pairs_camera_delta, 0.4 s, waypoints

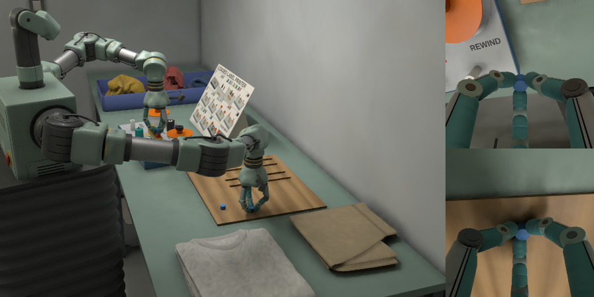R 95 188 1688, 0 92 39, -97 -10 24, 12, tips 0 -11 146, 15 8 146, -13 7 146. L -238 -75 1931, 0 92 39, 64 30 -71, 13, tips 0 15 146, 12 -7 146, -13 -7 146. Base. Camera 866, 0 -92 -40

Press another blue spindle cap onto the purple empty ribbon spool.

R: position x=-2 y=-45 z=-18 rotation rx=+0.1 ry=+0.0 rz=+0.0 grip=-12 thumb thumb_x=+0 thumb_y=+9 thumb_z=-4 index index_x=-13 index_y=-7 index_z=-7 middle middle_x=+12 middle_y=-6 middle_z=-6 | L: position x=+0 y=+0 z=+0 rotation rx=+0.4 ry=-0.1 rz=+0.1 grip=-13 thumb thumb_x=+0 thumb_y=-8 thumb_z=-3 index index_x=-11 index_y=+6 index_z=-6 middle middle_x=+11 middle_y=+6 middle_z=-6 | base forward=+0 left=+0 turn_left=+0.0
